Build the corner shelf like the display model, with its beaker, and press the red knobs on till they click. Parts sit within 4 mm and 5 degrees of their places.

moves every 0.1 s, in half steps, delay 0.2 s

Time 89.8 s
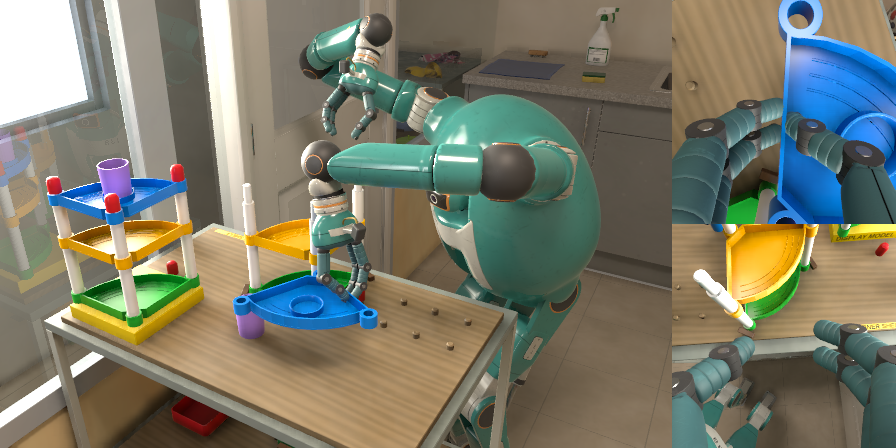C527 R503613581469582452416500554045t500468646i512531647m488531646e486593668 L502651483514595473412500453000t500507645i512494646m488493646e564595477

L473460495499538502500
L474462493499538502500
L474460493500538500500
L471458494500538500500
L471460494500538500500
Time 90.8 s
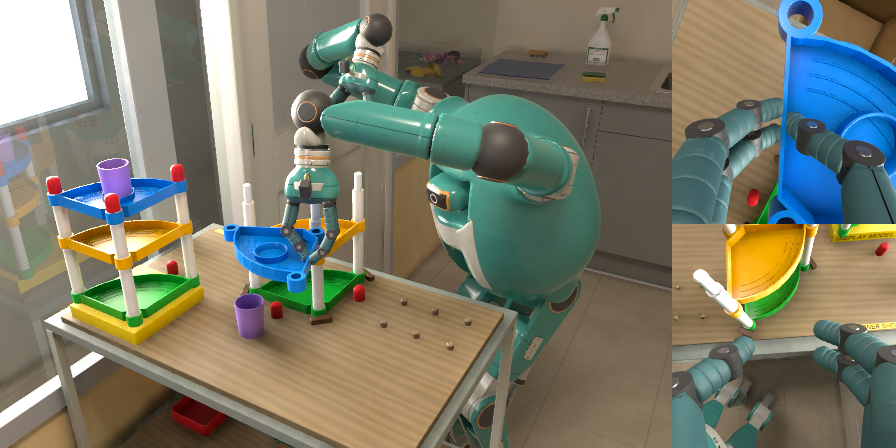C527 R503613581469582452416500554045t500468646i512531647m488531646e486593668 L486630480493595471403500522000t500507645i512494646m488493646e561588482

L479470499500528500500
L490484501500514500500
hold
hold
hold
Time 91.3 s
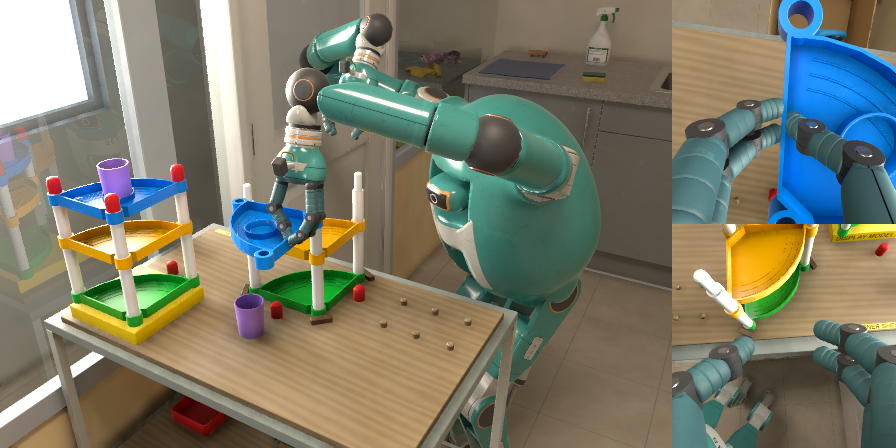C527 R503613581469582452416500554045t500468646i512531647m488531646e486593668 L481622480486595473411500545000t500507645i512494646m488493646e560587483

L488484504500514500500
L476468509501530498500
L473462517503538499500
L475466522502538501500
L479468527499538502500
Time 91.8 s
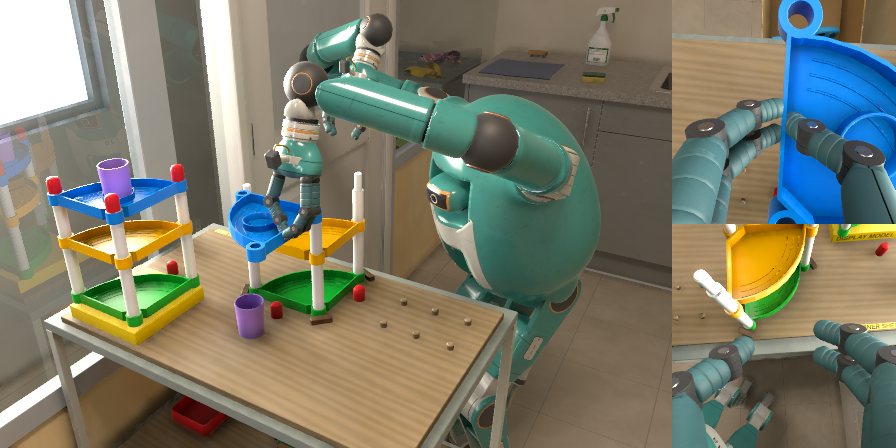C527 R503613581469582452416500554045t500468646i512531647m488531646e486593668 L478618481483595475418500558000t500507645i512494646m488493646e557586486

L482472533500538500500
L483476539500538500500
L486482543502538501500
L489486545502538501500
L492490544500536500500
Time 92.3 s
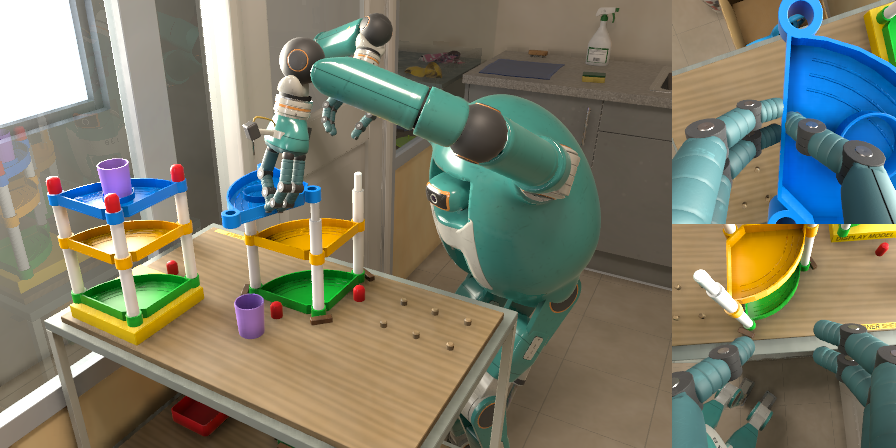C527 R503613581469582452416500554045t500468646i512531647m488531646e486593668 L472610490474595483445500583000t500507645i512494646m488493646e555584490

L495494546500536500500
L497496547503538499500e500494504
L499498548503538499500
L499498548500538500500
L499500548500538500500
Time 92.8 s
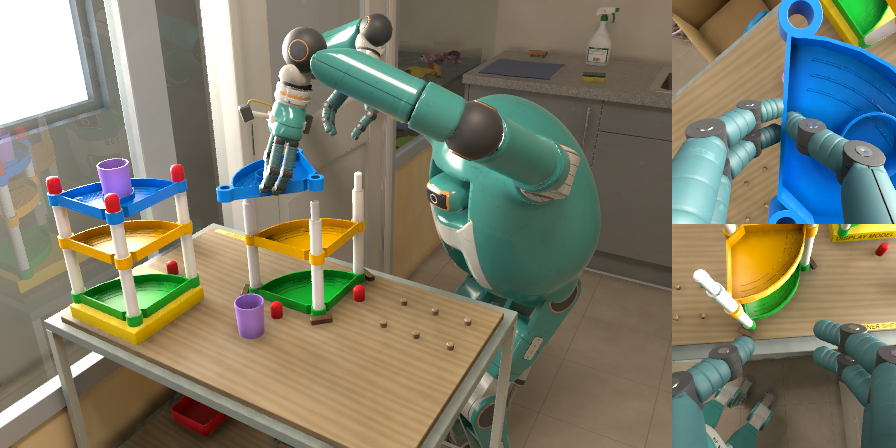C527 R503613581469582452416500554045t500468646i512531647m488531646e486593668 L471608503470595494477499597000t500507645i512494646m488493646e554583491

L499500548503538499500
L499500548503538499500
L500502547501536498500
L500502547500536500500
L499502548500538500500
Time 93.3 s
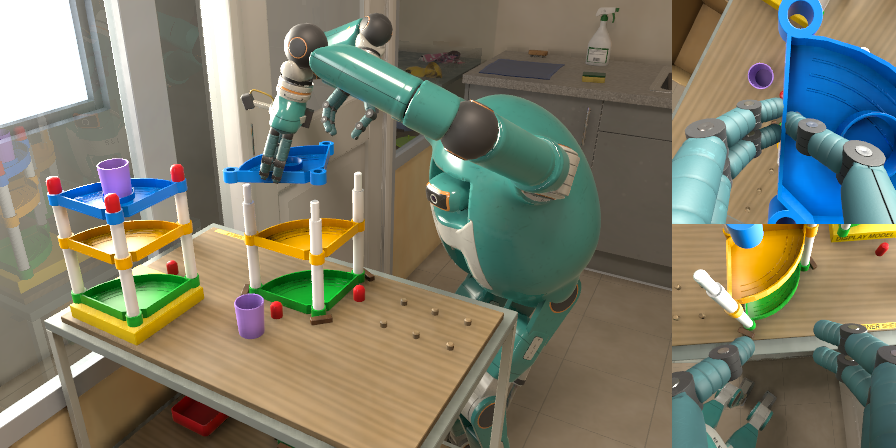C527 R503613581469582452416500554045t500468646i512531647m488531646e486593668 L470608517470595505513499599000t500507645i512494646m488493646e551584493

L499502548501538498500
L498504546501536498500
L500512535502528501500
L501518522502518501500
L500512507500510500500
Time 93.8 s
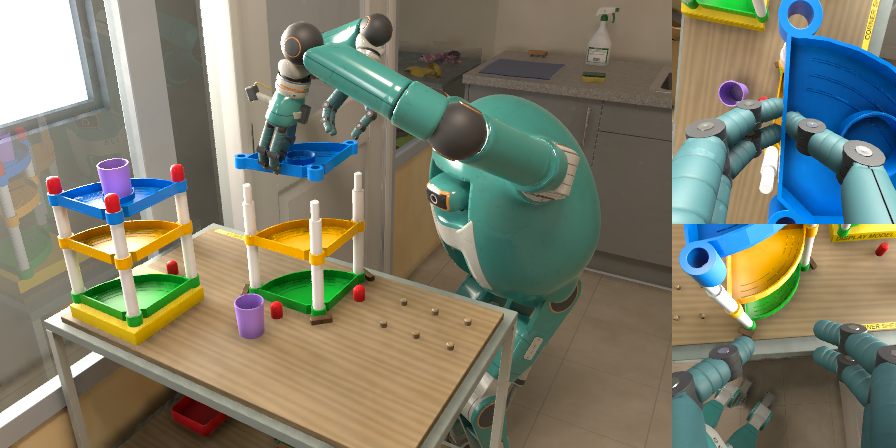C527 R503613581469582452416500554045t500468646i512531647m488531646e486593668 L470609530473595514546500589000t500507645i512494646m488493646e548586495

hold
L500500500
hold
L499502497
L501508487501498498500
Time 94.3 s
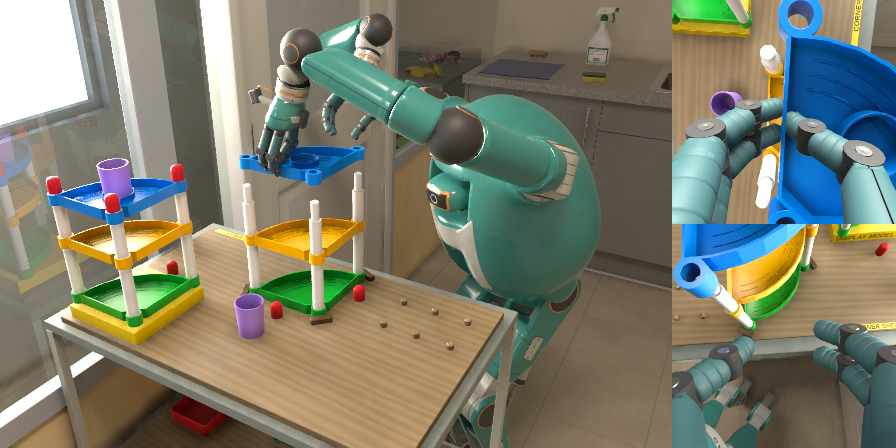C527 R503613581469582452416500554045t500468646i512531647m488531646e486593668 L470612532474595516552500586000t500507645i512494646m488493646e547587495

L502516473
L502518471502500497500
L501514475
L500508484
L499508490
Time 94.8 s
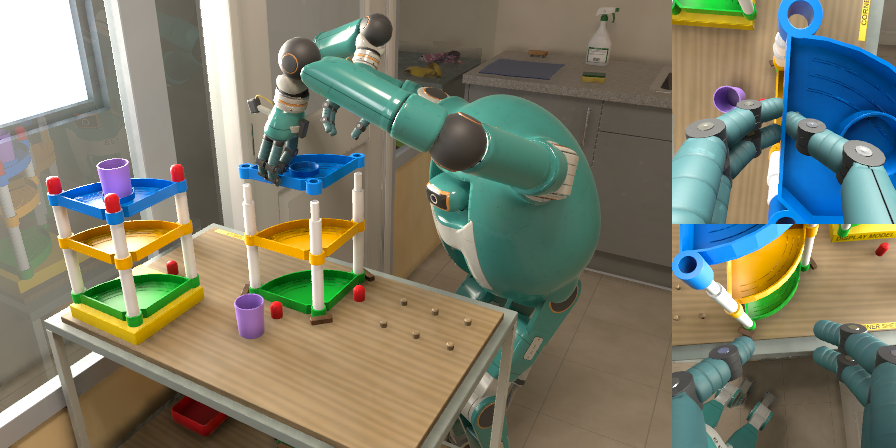C527 R503613581469582452416500554045t500468646i512531647m488531646e486593668 L470615526475595517551498586000t500507645i512494646m488493646e549589492

L500508496
L501510498
L501512498
L501516498
L500520500
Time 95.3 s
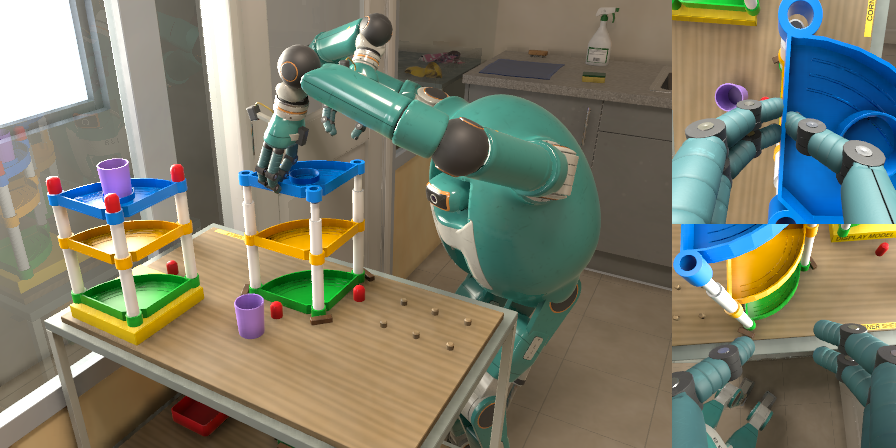C527 R503613581469582452416500554045t500468646i512531647m488531646e486593668 L470618524475595517551499586000t500507645i512494646m488493646e549591491

L502524501
L502528501
L500530500
L500526500
L500520500
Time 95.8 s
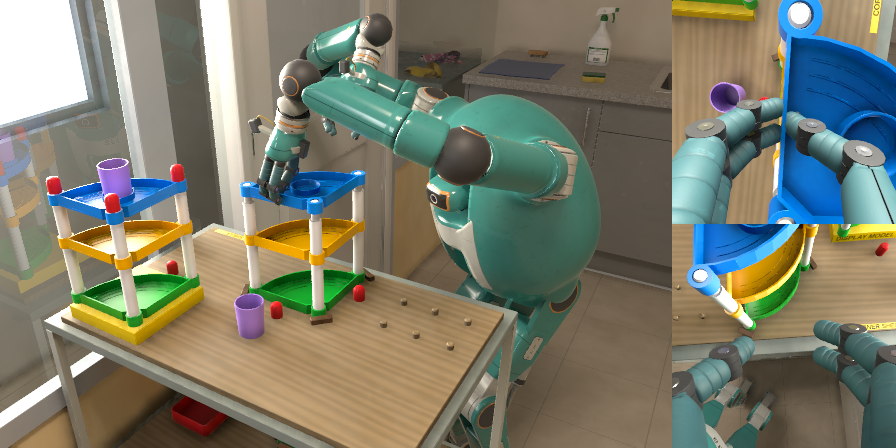C527 R503613581469582452416500554045t500468646i512531647m488531646e486593668 L470625524475595517551499586000t500507645i512494646m488493646e550594488

L500510500
L500504500
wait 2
Lt500483491i500514494m500515493
L500502500t500500501i500501500m500501500
L500500500t500501500i500499500m500499500
Lt500502500i500497500m500497500
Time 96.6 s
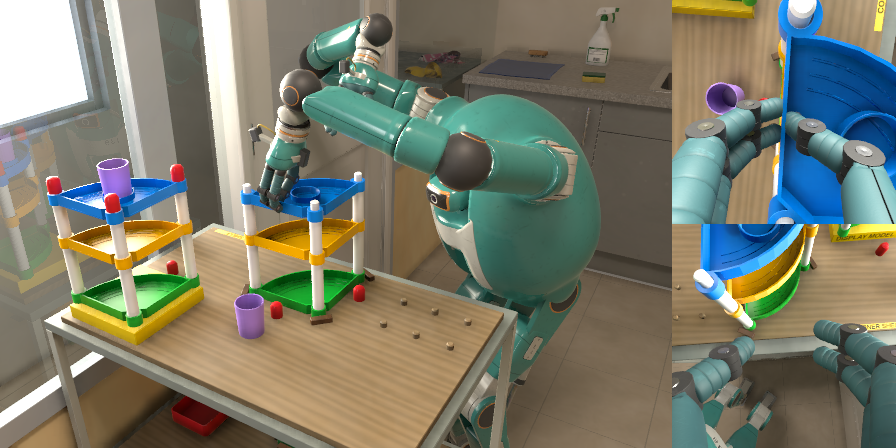C527 R503613581469582452416500554045t500468646i512531647m488531646e486593668 L470627524475595517551499586000t500507645i512493646m488493646e550595487

Lt500503499i500497499m500497499
Lt500508500i500492500m500492500
L500500500t500512500i500490500m500491500
Lt500513500i500492500
Lt500511500i500496500
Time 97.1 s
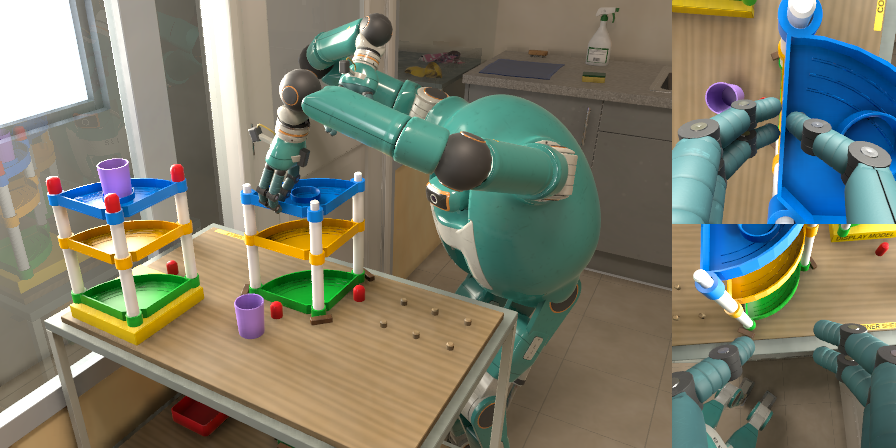C527 R503613581469582452416500554045t500468646i512531647m488531646e486593668 L470627524475595517551498586009t500513645i512487646m488487646e550595487

L500498500t500506500i500496500m500496500
L500484500t500509500i500488500m500488500
L499468497t500515500i500481500m500480500
L493450484501496503500t500522501i500475500m500475500
L487442468503494507500t500519501i500478500m500479500
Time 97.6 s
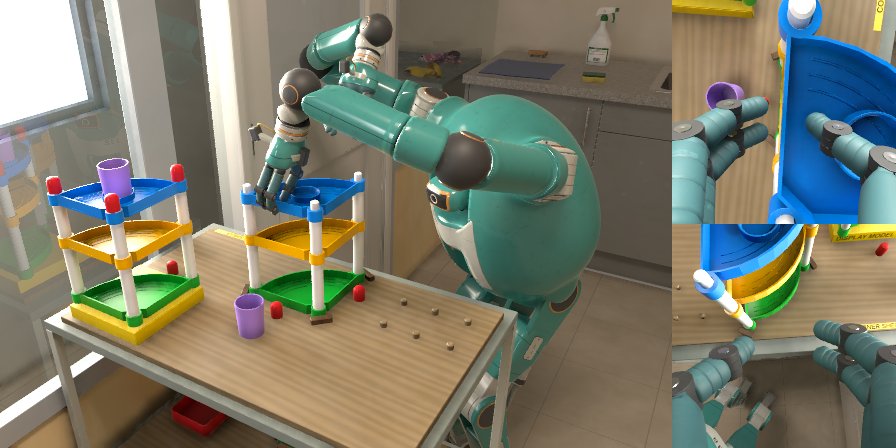C527 R503613581469582452416500554045t500468646i512531647m488531646e486593668 L470625524475595517551498586037t500529645i512475646m488475647e550594488

L476458439505492510500i500486500e510486499
L466488414506488513500
L468532415506488513500
L474568431504490512500
L485592456503490514500m500499500
